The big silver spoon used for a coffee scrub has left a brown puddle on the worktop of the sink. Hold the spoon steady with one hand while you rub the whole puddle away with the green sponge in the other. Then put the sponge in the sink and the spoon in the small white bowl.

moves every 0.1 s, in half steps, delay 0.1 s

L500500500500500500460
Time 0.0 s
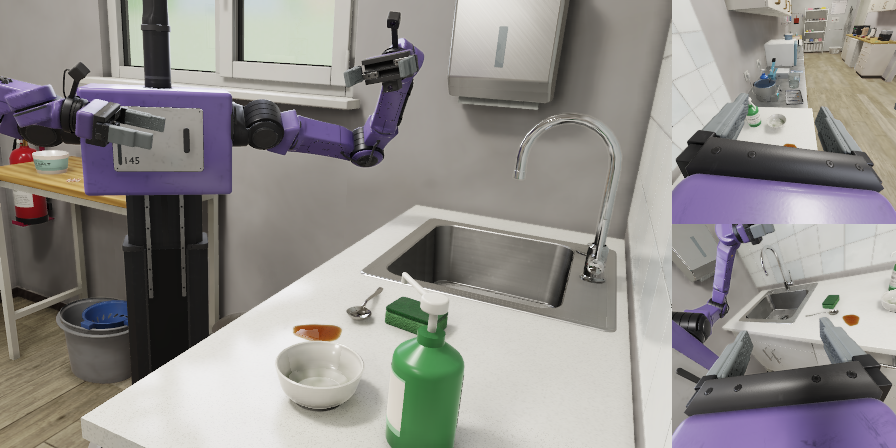C517 R418539511598519511508517402094e283514523 L517506507466513407409523536094e523556619

L500510497503500500460
L501524492507498499460
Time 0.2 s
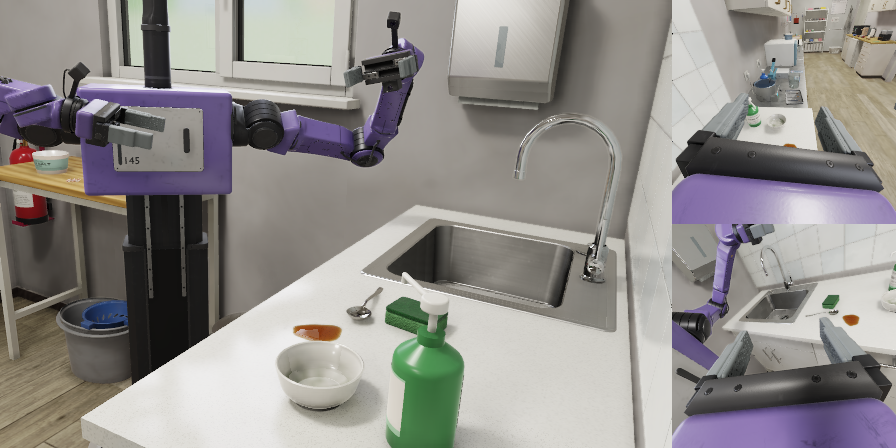C517 R418539511598519511508517402094e283514523 L517506507466513407409522536079e523556619

L501554483516496497484
L502586472524494494500
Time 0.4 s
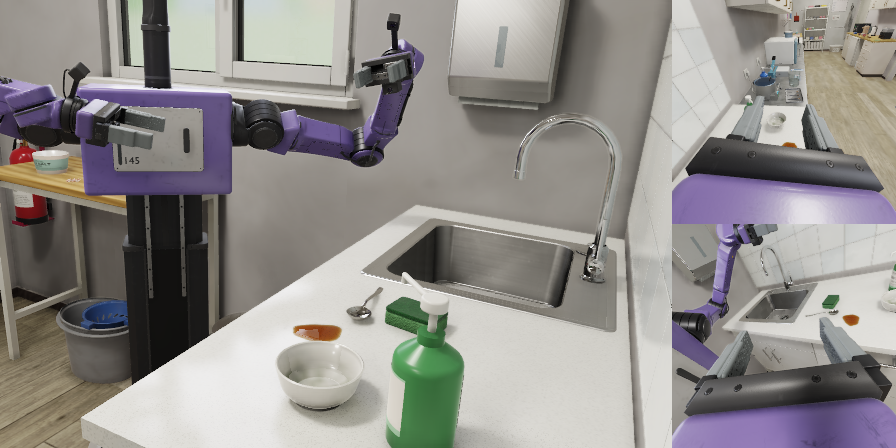C517 R418539511598519511508517402094e283514523 L517508507467514407409522536048e523556619

L504616465532492494500
L504636459539490493500
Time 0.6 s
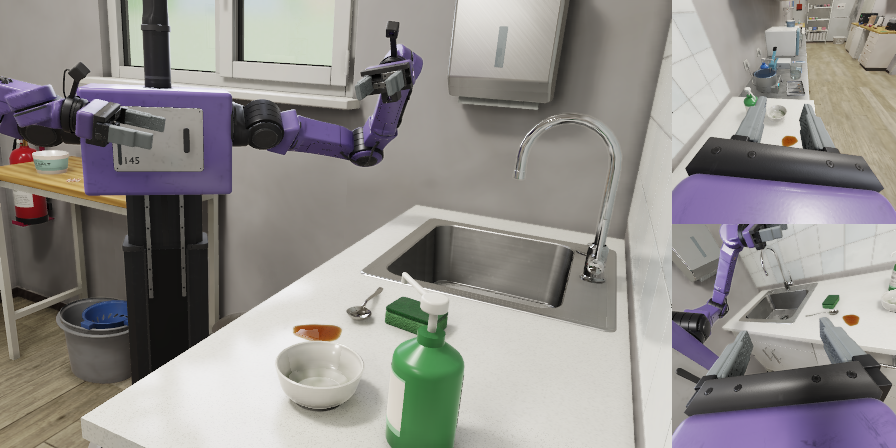C517 R418539511598519511508517402094e283514523 L517518504469524408409520536048e523556620

L504646456542490493500
L504650456543490491500
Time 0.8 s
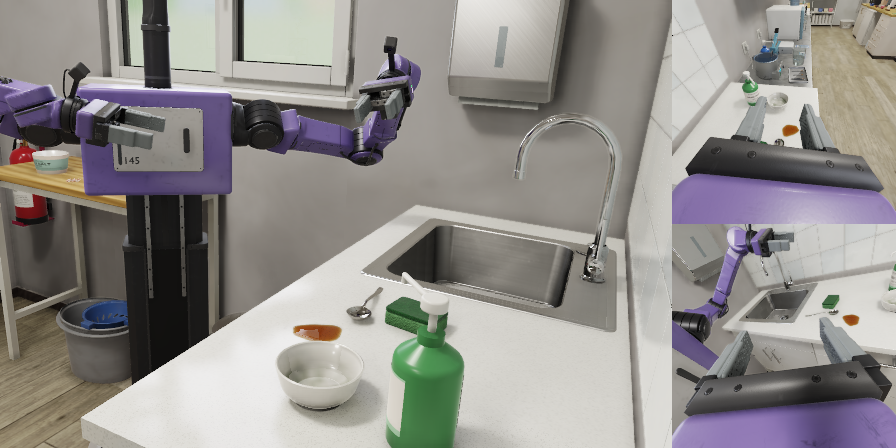C517 R418539511598519511508517402094e283514523 L518526501471532410408519536048e523555620

L504652456543490491500
L504652456543488491500
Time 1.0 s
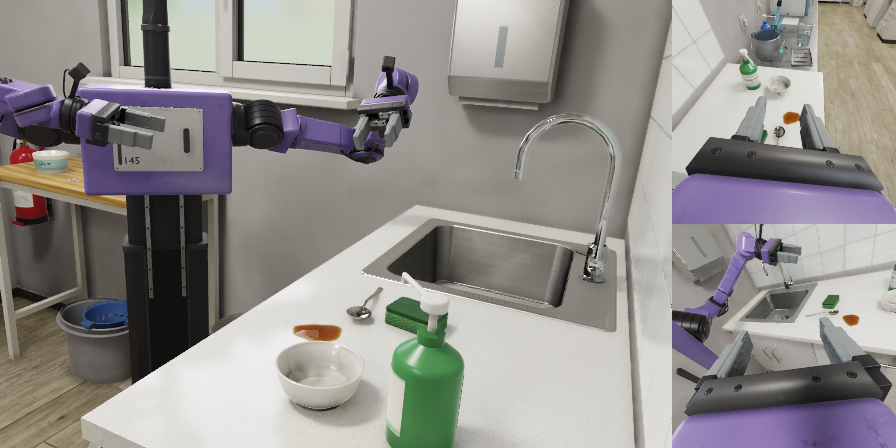C517 R418539511598519511508517402094e283514523 L518542496475545414408516535048e524553619

L504650456543488491500
L504648459543488491500
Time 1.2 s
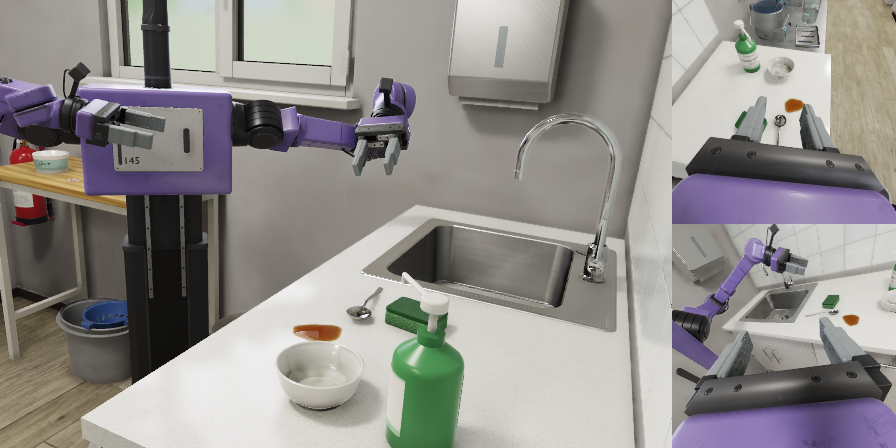C517 R418539511598519511508517402094e283514523 L518551494478553418407514534048e524551618

L504646462542490493500
L504644465542490493500
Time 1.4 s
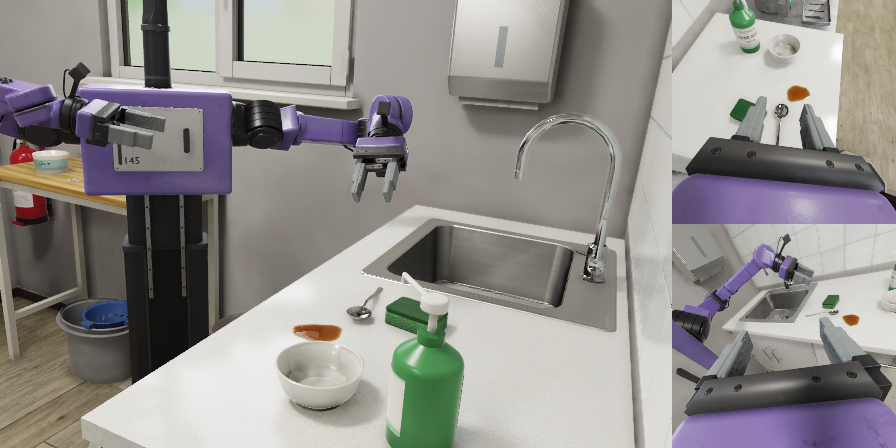C517 R418539511598519511508517402094e283514523 L519563490482563425406512533048e526548614

L503638468539490493500
L505634472539490493500
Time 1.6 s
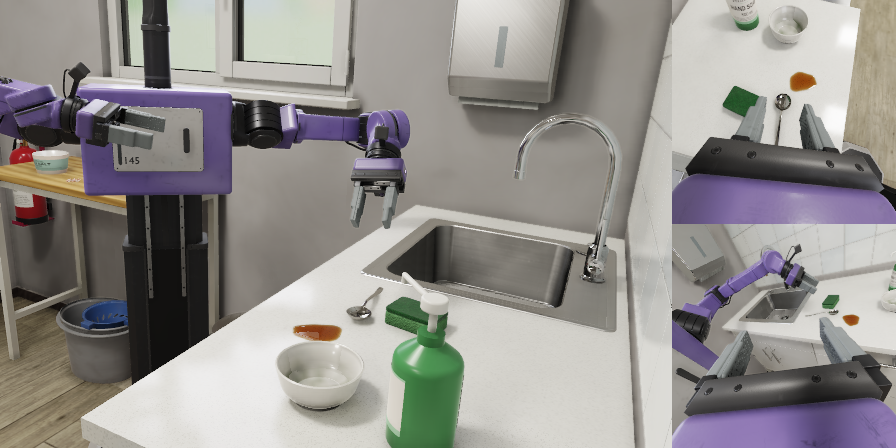C517 R418539511598519511508517402094e283514523 L519574487485572432406510532048e527543610

L503626479536490492500
L504620486534490494500
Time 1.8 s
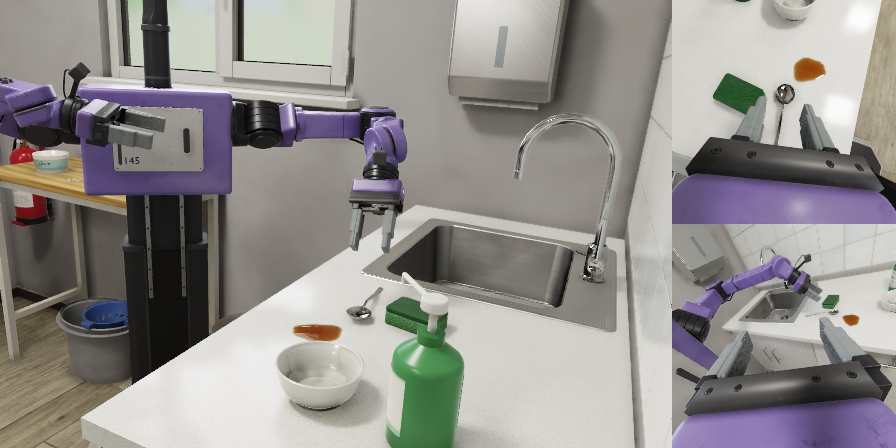C517 R418539511598519511508517402094e283514523 L519585485488579440405509530048e528539604

L502602493529492493500
L502582499523494496500
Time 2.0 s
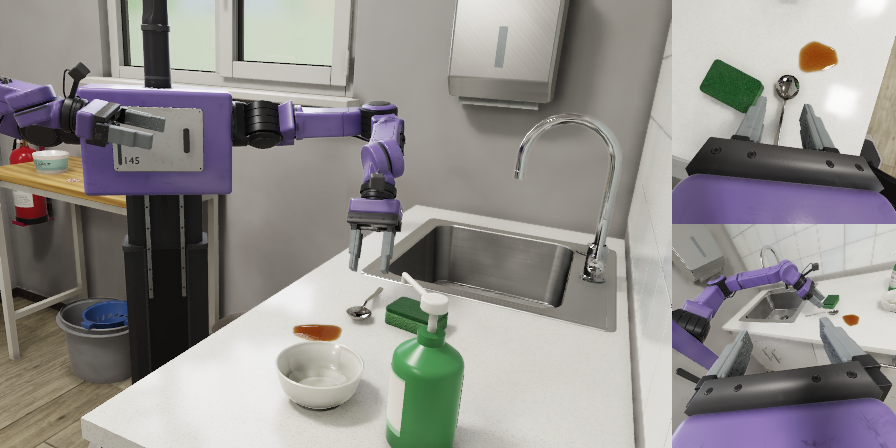C517 R418539511598519511508517402094e283514523 L519595484491584447405508529048e529536597

L501554502514496495500
hold
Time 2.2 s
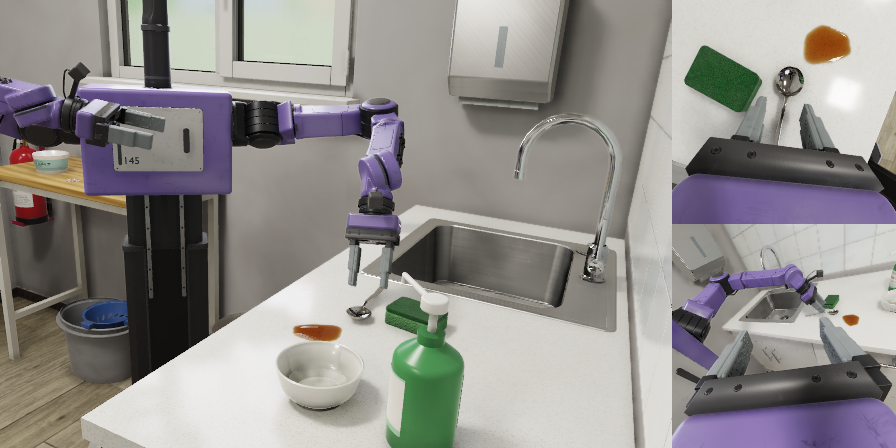C517 R418539511598519511508517402094e283514523 L520601484493588453404507528048e528534592

hold
hold
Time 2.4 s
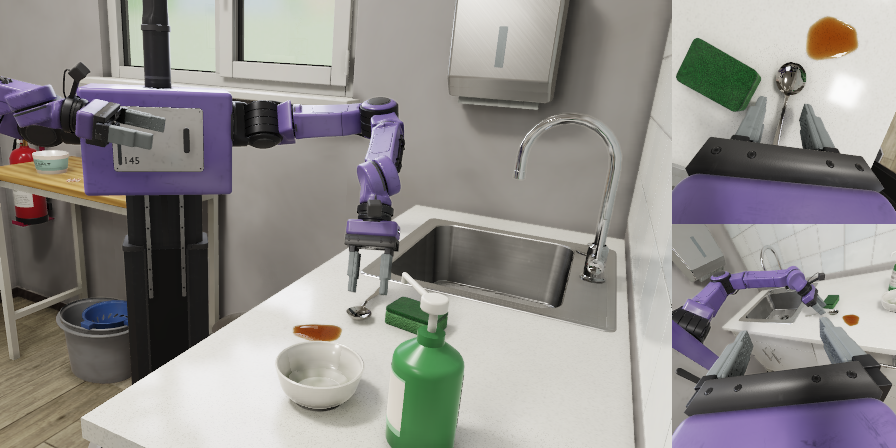C517 R418539511598519511508517402094e283514523 L520604484494589454404507527048e528534590

hold
L500502500501500502479
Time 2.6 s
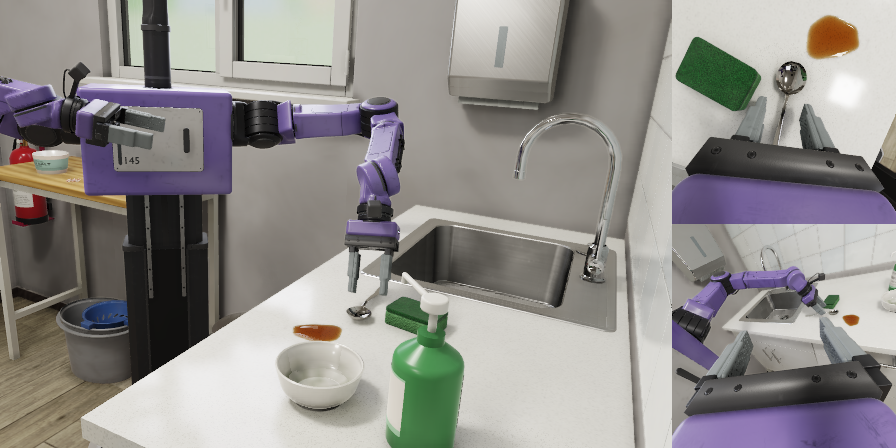C517 R418539511598519511508517402094e283514523 L520604484494589454404508527048e528534590

L500504503501502502500
L498508507500504500500
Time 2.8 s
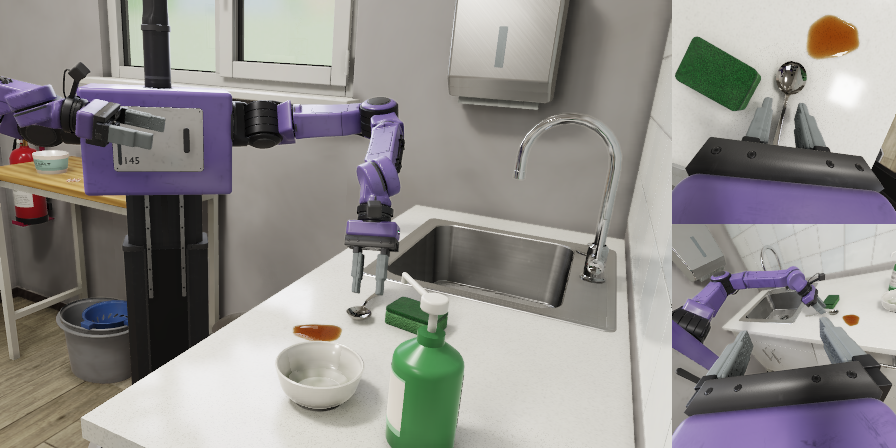C517 R418539511598519511508517402094e283514523 L520604484494589455404507527027e528534590

L498510507500506500500
L500512506500506500500
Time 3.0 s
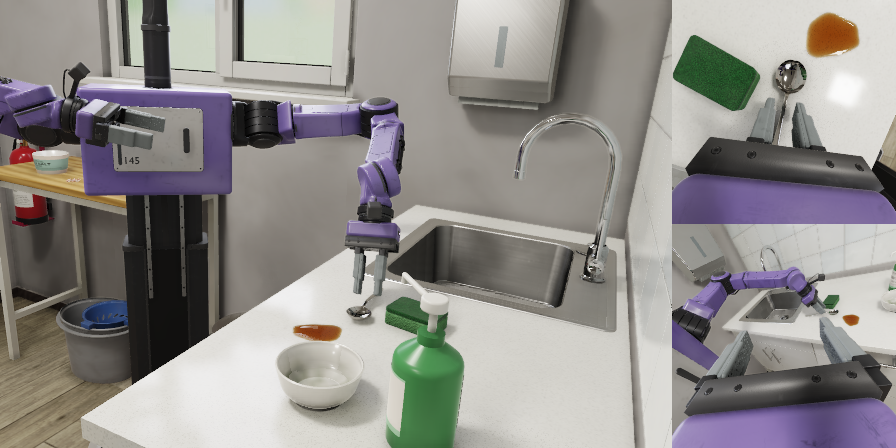C517 R418539511598519511508517402094e283514523 L520605484493589455404507528027e528534590

L500514503500506500500
L501514502
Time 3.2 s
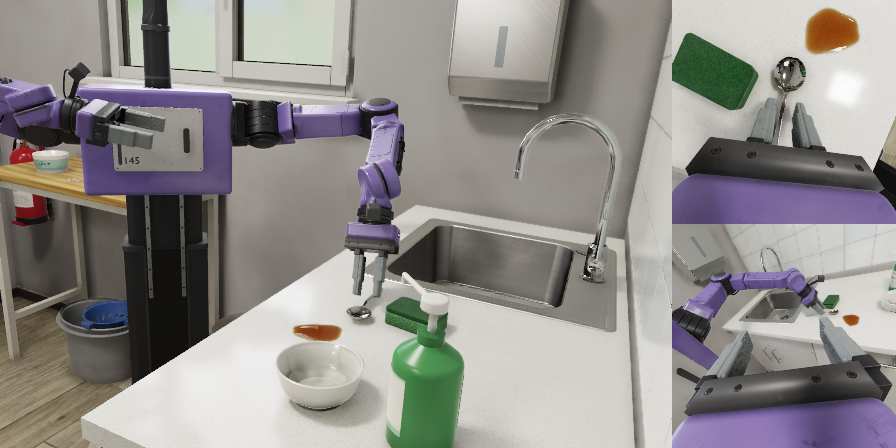C517 R418539511598519511508517402094e283514523 L520606485492589455405507530027e528534590

L500516500
L500516500
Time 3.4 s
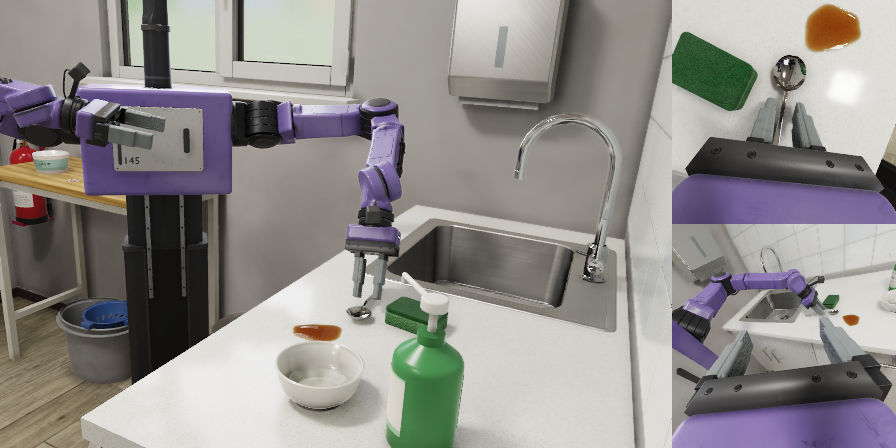C517 R418539511598519511508517402094e283514523 L520607485492589455405507531027e528534590

L498516501
L500514500
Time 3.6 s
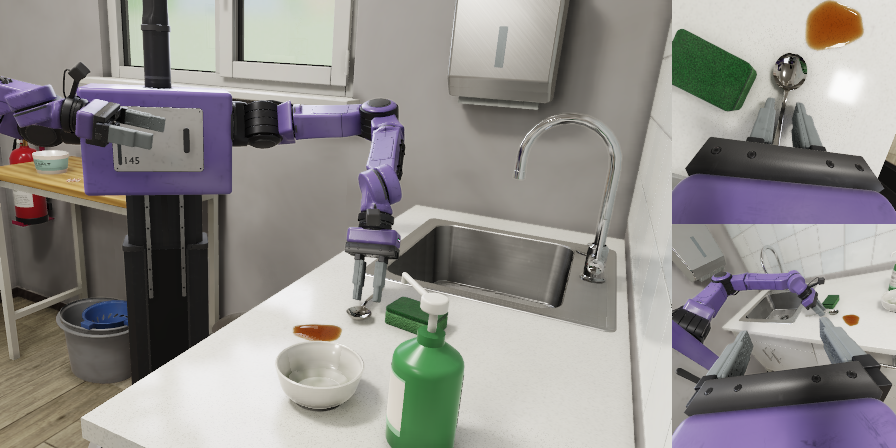C517 R418539511598519511508517402094e283514523 L520608485492589455405507531027e528535590

L500514500
L500514500
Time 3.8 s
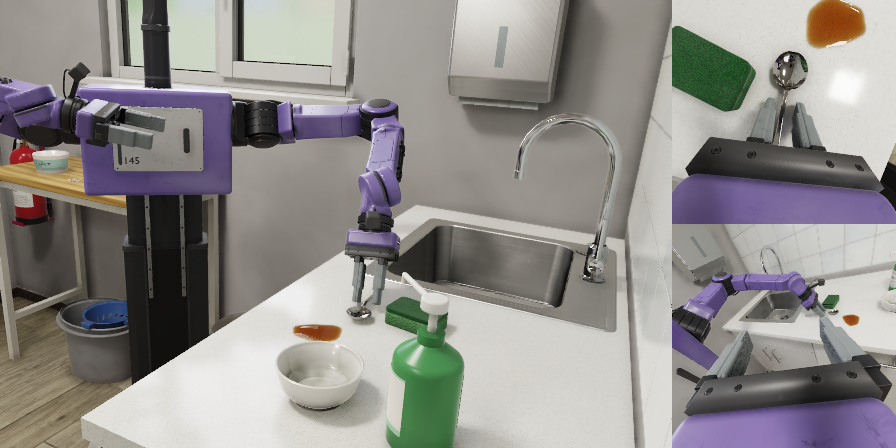C517 R418539511598519511508517402094e283514523 L520609485492589455405507531027e528535590

L500514500
L500500500
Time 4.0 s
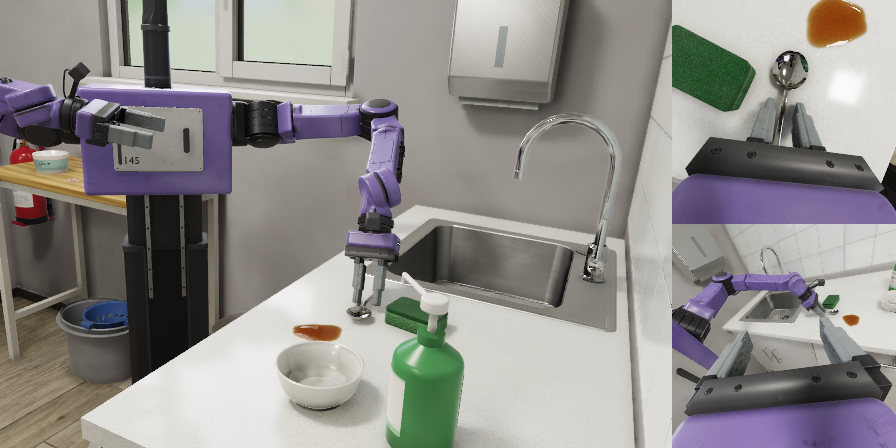C517 R418539511598519511508517402094e283514523 L520610485492589455405507531027e528535589

hold
hold
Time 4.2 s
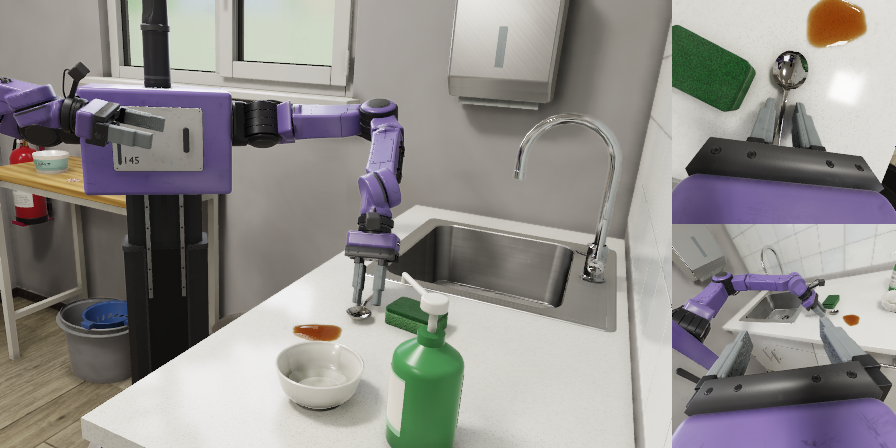C517 R418539511598519511508517402094e283514522 L520610485492589455405507531027e528535589

hold
hold
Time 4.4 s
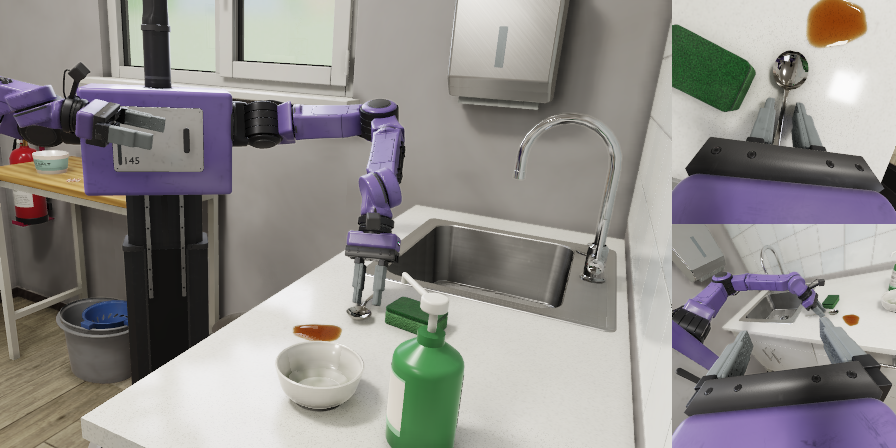C517 R418539511598519511508517402094e283514523 L520610485492589455405507531027e528535589

hold
L500500500500500500473
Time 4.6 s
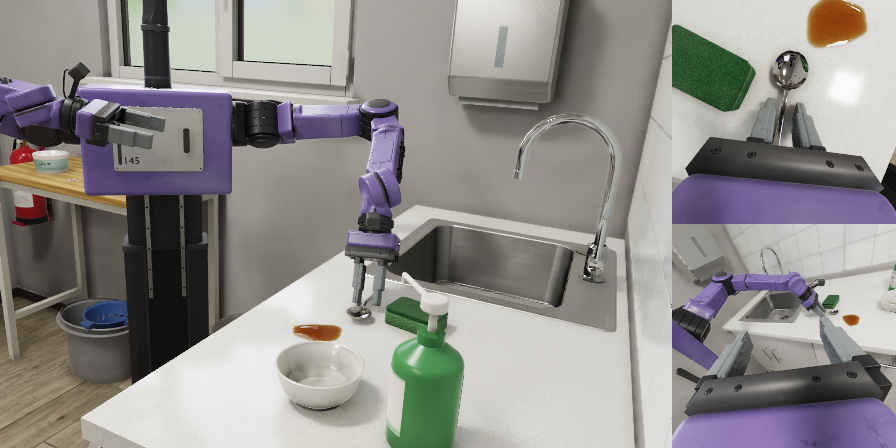C517 R418539511598519511508517402094e283514523 L520610485492589455405507531027e528535589

hold
hold
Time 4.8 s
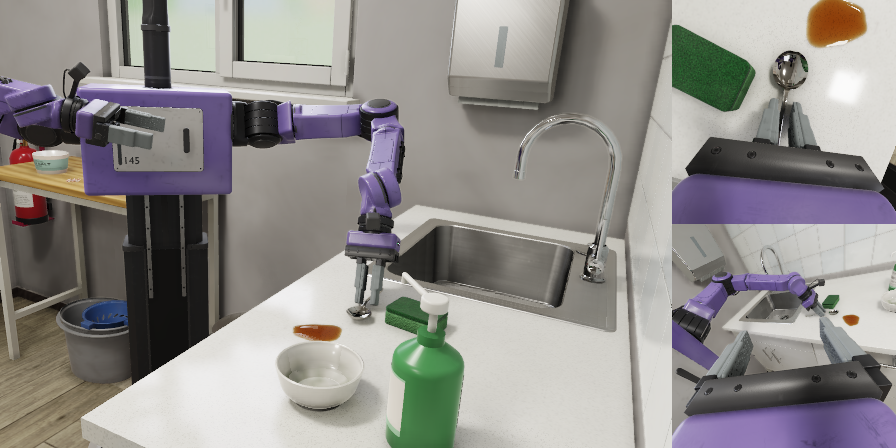C517 R418539511598519511508517402094e283514523 L520610485492589455405507531006e528535589

hold
L500492500
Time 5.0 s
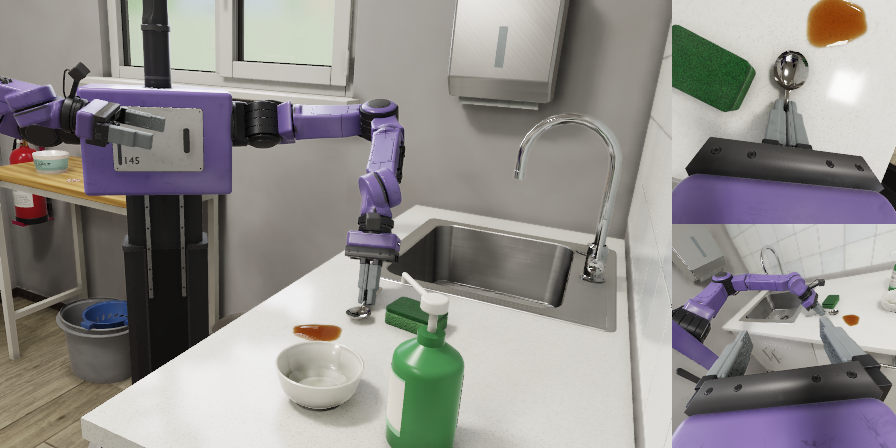C517 R418539511598519511508517402094e283514523 L520610485492589455405507531005e528535589

L500480500
L493458492
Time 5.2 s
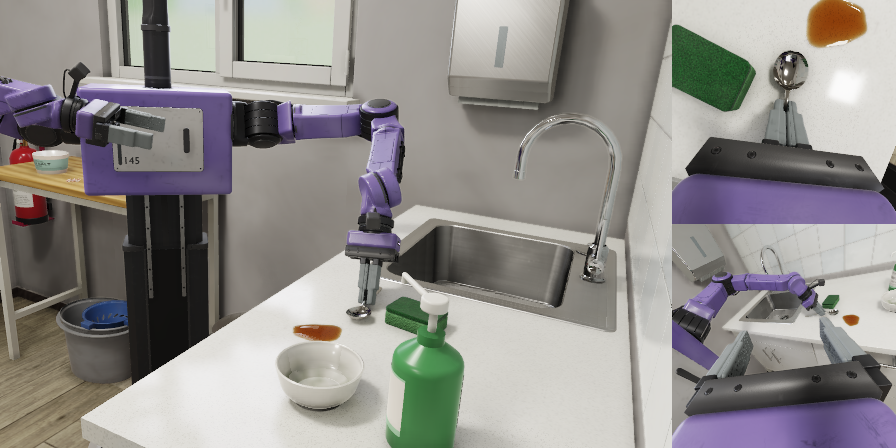C517 R418539511598519511508517402094e283514523 L520609485492589455405507531005e528535589

L481436482500496500500
L460434461500488500500
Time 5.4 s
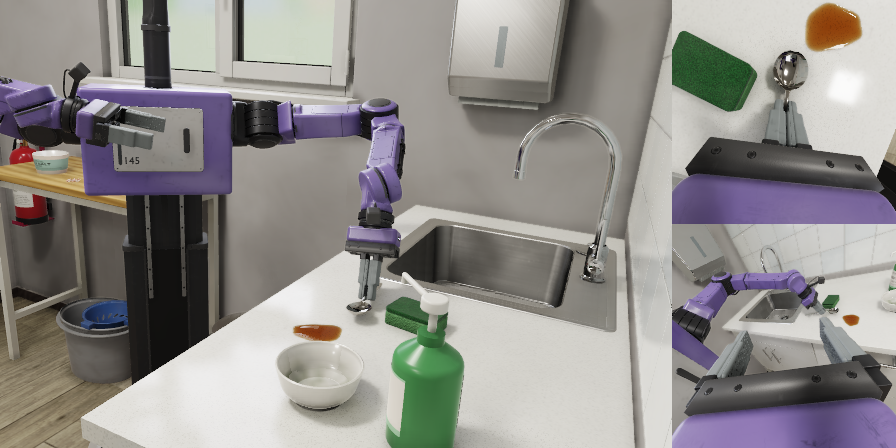C517 R418539511598519511508517402094e283514523 L519606484492589455405507531005e528534590

L436450436500480500500
L418474415500476500500
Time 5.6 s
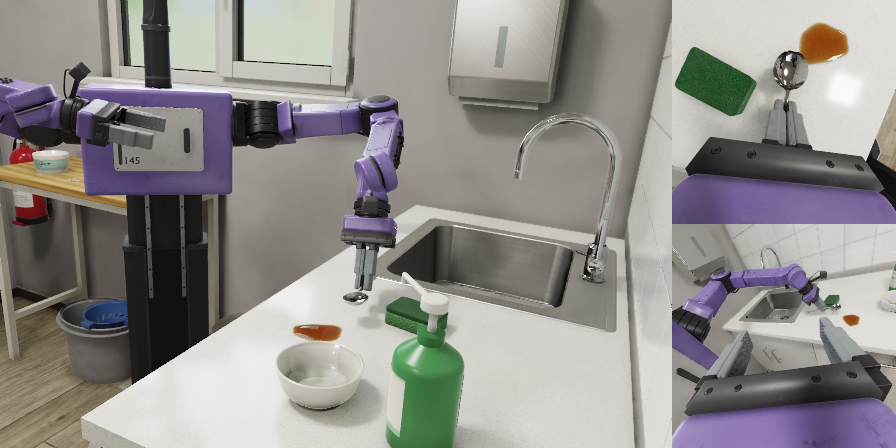C517 R418539511598519511508517402094e283514522 L516600481493589455404507528005e528532588

L407488403500474500500
L401496400497472500500
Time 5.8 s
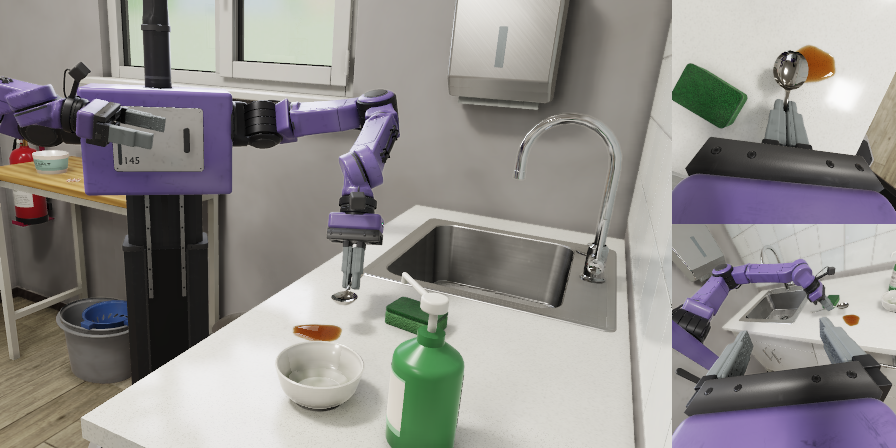C517 R418539511598519511508517402094e283514523 L510598474496589455403507521005e526529581

L400498402497472500500
L400498402497472500500
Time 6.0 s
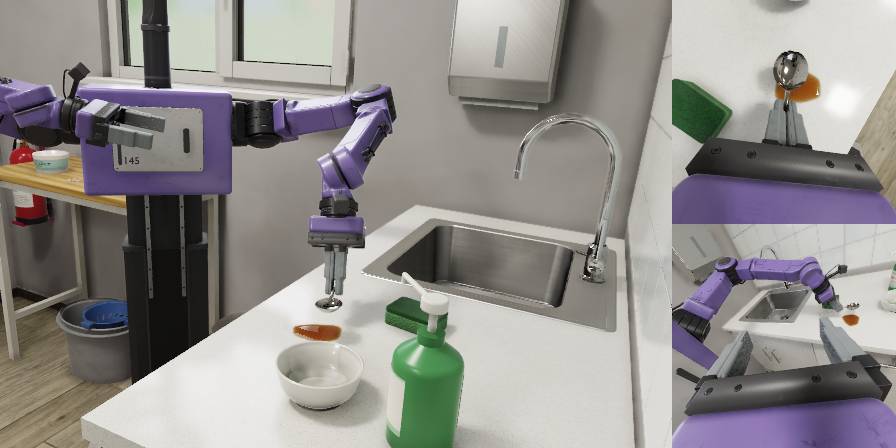C517 R418539511598519511508517402094e283514523 L502598466500589455401507514005e523525572

L400498402498472501500
L400498402497470500500
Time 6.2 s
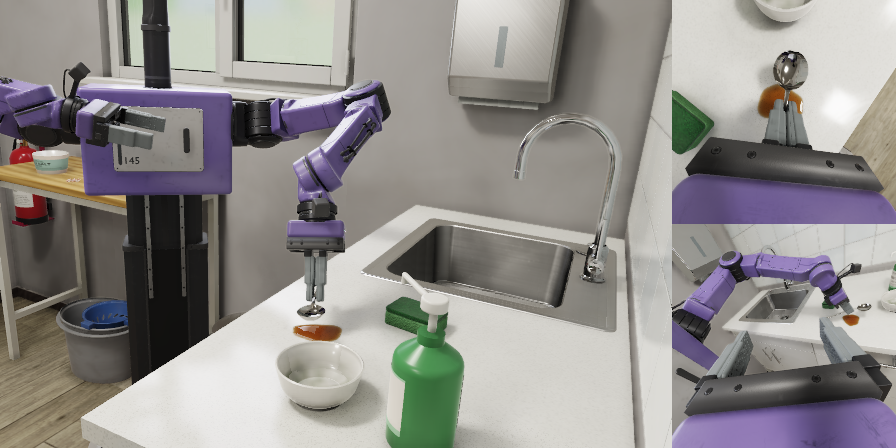C517 R418539511598519511508517402094e283514523 L494598459504589455400507506005e518523562

L400500402499470498500
L400498402499470498500
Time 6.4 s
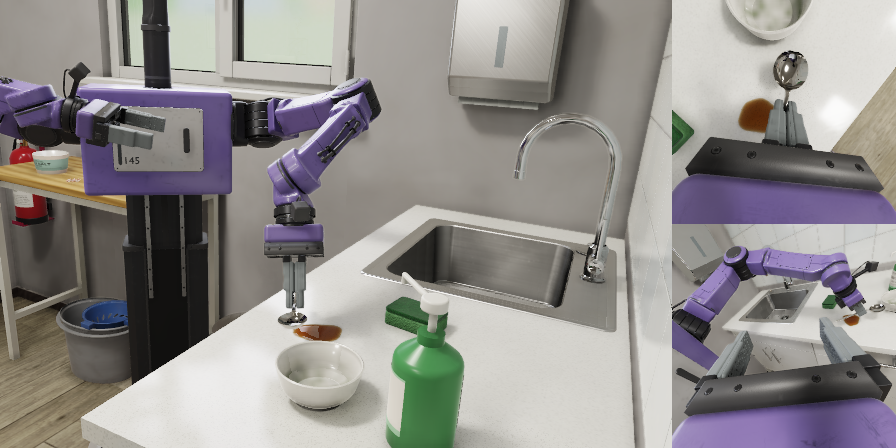C517 R418539511598519511508517402094e283514523 L486598451507589455400507498005e512522552

L401498400500472500500
L405504408498472501500
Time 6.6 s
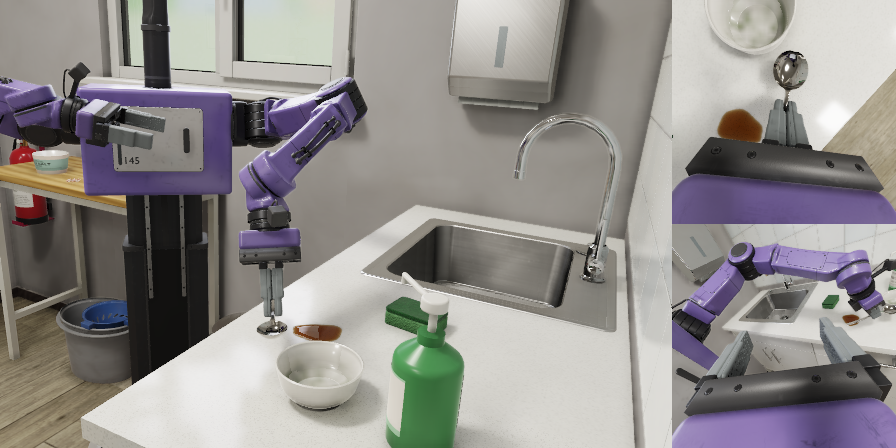C517 R418539511598519511508517402094e283514523 L479598443512589456401508489005e504523543

L416518417498476501500
L436534436497480500500
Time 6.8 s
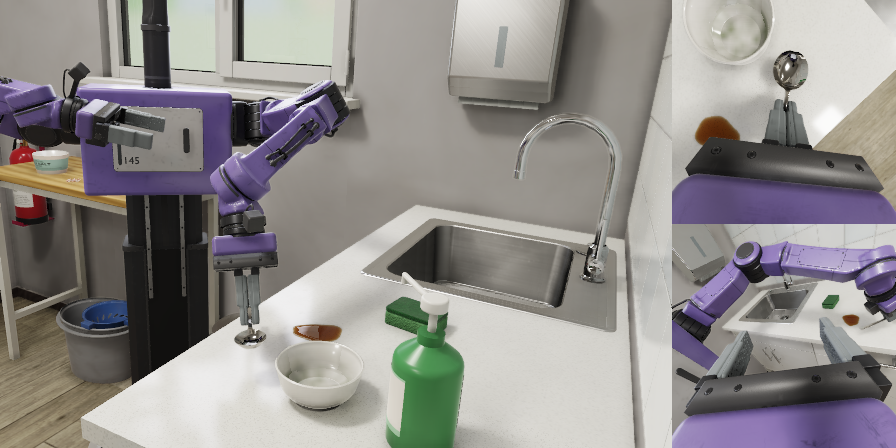C517 R418539511598519511508517402094e283514523 L471598435514589457402507482005e494524535

L459546459
L479550479
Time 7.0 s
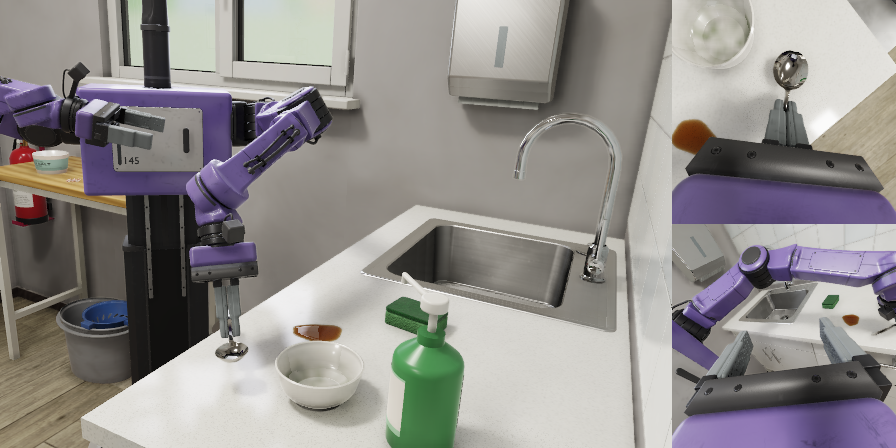C517 R418539511598519511508517402094e283514523 L465602429517589458403507476005e483530528

L493548492
L499536498
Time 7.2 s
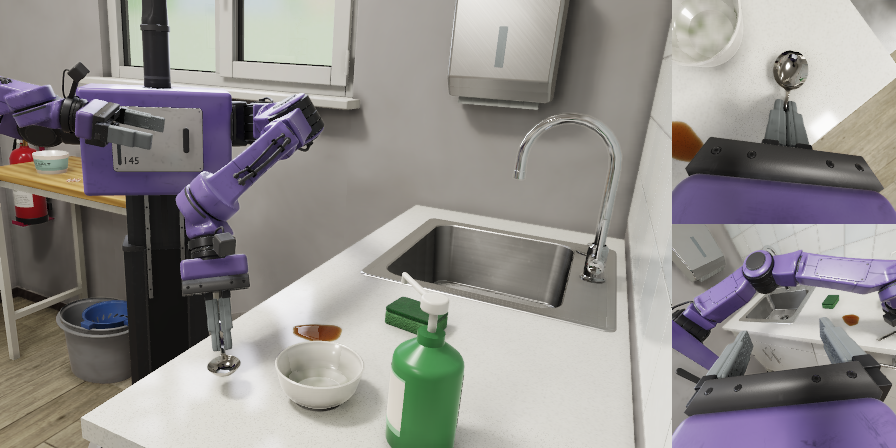C517 R418539511598519511508517402094e283514523 L464605428518589458403507475005e482531528

hold
hold
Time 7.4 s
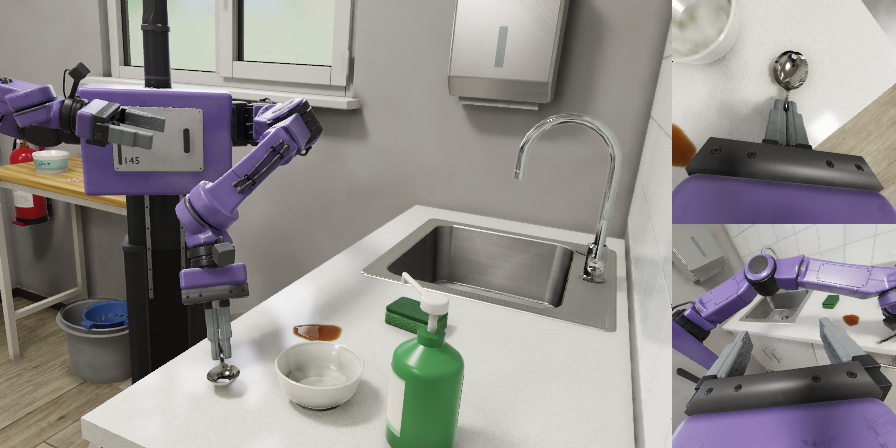C517 R418539511598519511508517402094e283514523 L464608428517589458403507475005e481533527

hold
hold
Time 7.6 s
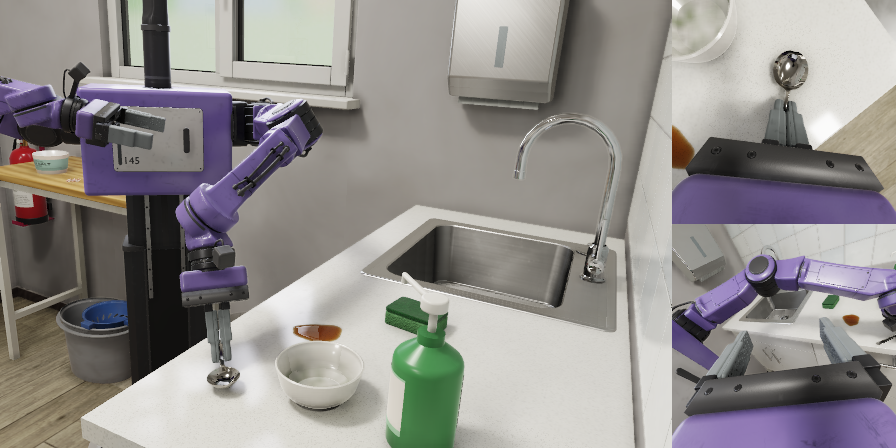C517 R418539511598519511508517402094e283514523 L464609428518589457403507475005e481534527

R500500500500500500460 L501500502500500500540
R500500500500500500460 L502500499500500500540
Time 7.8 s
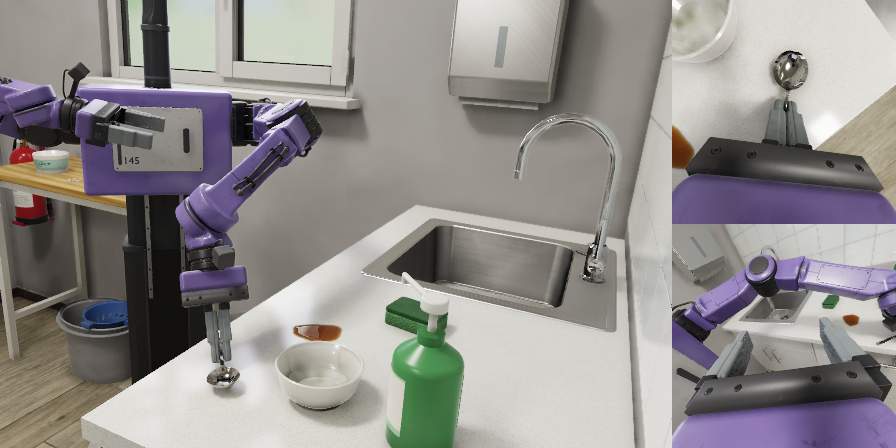C517 R418539511598519511508517402082e283514523 L464609428518589457403507475011e481534527

R500500500500500500466 L502500499500500500540
L500500500500500500531
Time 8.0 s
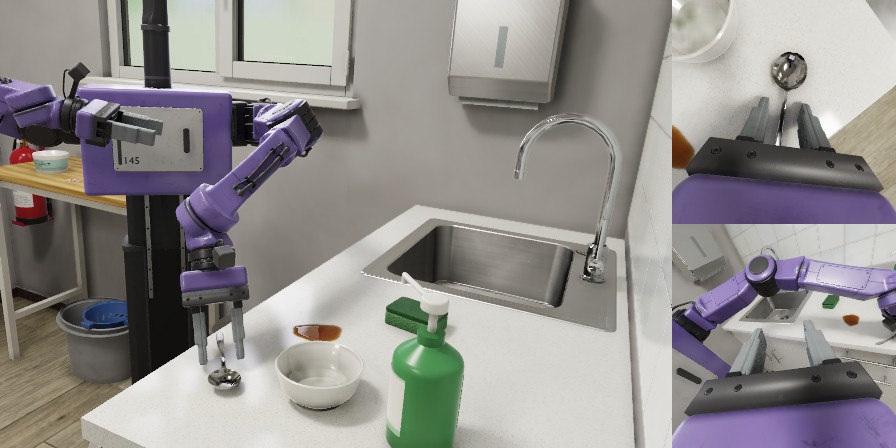C517 R418539511598519511508517402054e283514523 L464609428518589457403507475045e481534527

hold
hold
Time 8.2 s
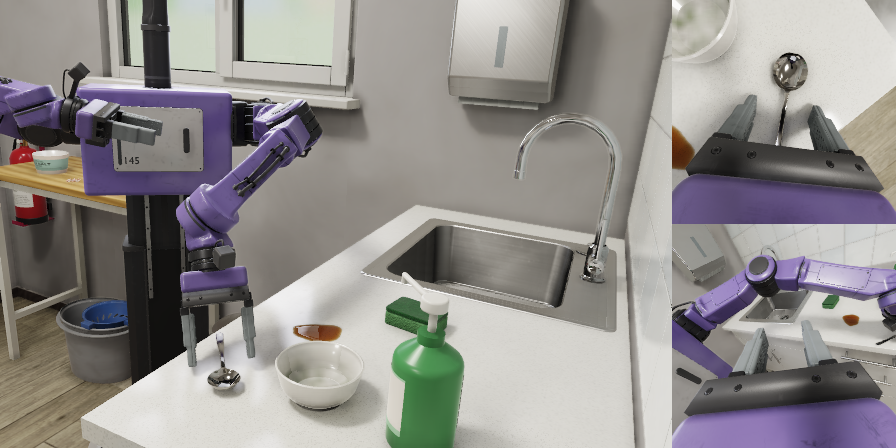C517 R418539511598519511508517402048e283514523 L464609428517589458403507475072e481534527

R502500499 L500498500
R508506491501504502500 L500486500
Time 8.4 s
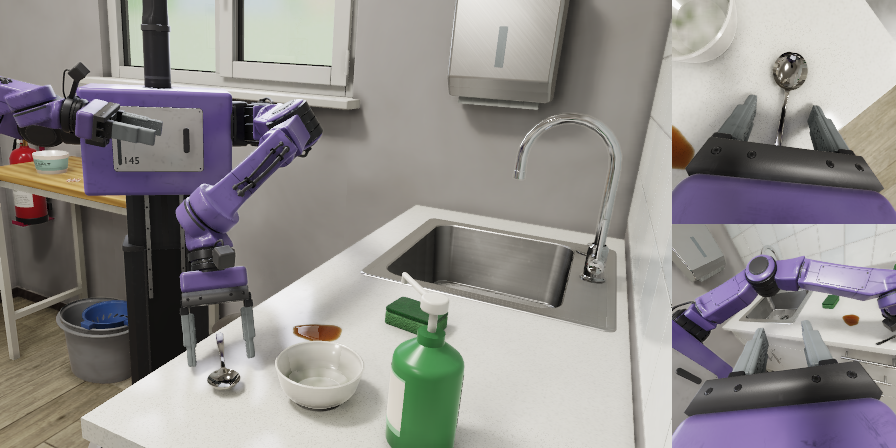C517 R418539511598519511508517402048e283514522 L464609428518589458403507475072e481534527

R516514475503510503500 L500468503
R529528451505518509500 L502436506500498500500
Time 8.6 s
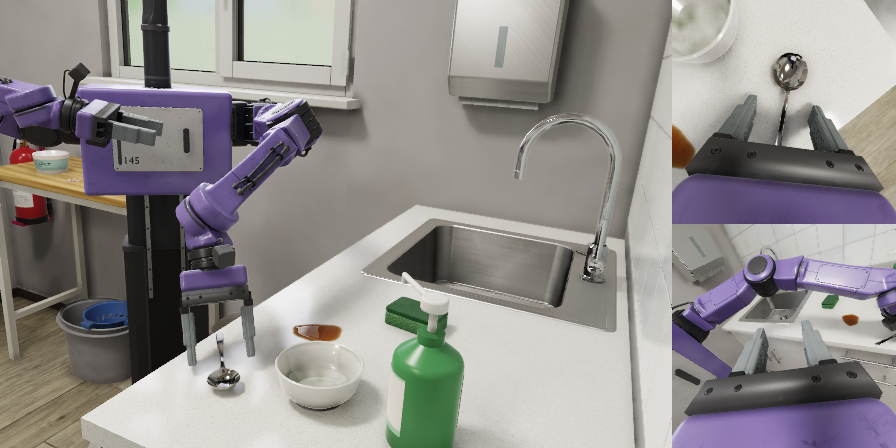C517 R418539510598519510507517402048e284514522 L464608428518589457403507475072e481534527

R543542428508528512500 L511412512500496500500
R554554407509536513500 L538410528501490502500
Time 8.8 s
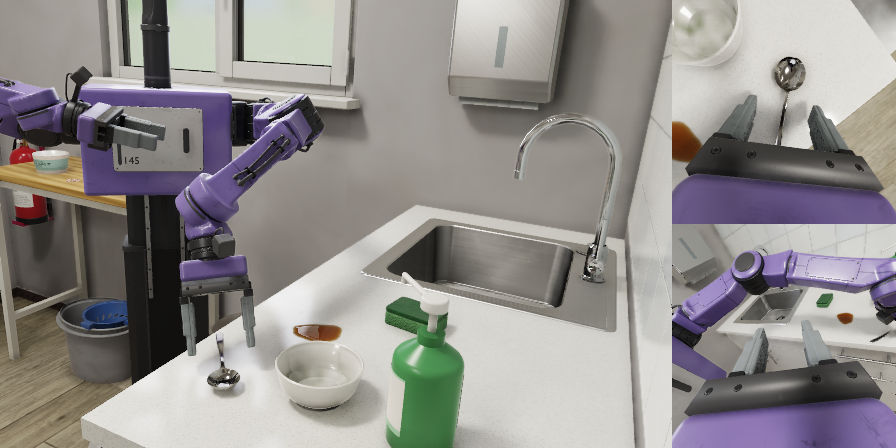C517 R421541506598521505501519402048e285513520 L464603429518589457404507475072e482532528

R562562395510540515500 L572424546500484503500
R565566389512544516500 L602450562500476503500
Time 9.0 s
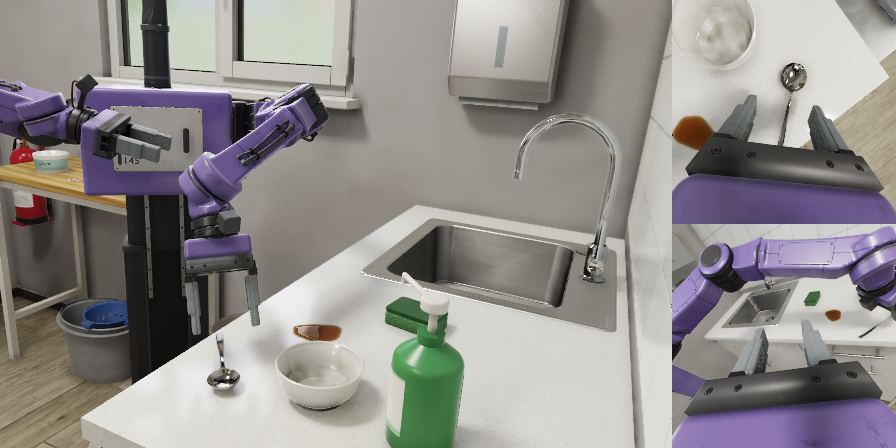C517 R425546498597525497491521403048e290513516 L467595431519589458404507472072e484527529

R567568385512544516500 L619470569500472503500
R567568385512546516500 L626482573501470504500
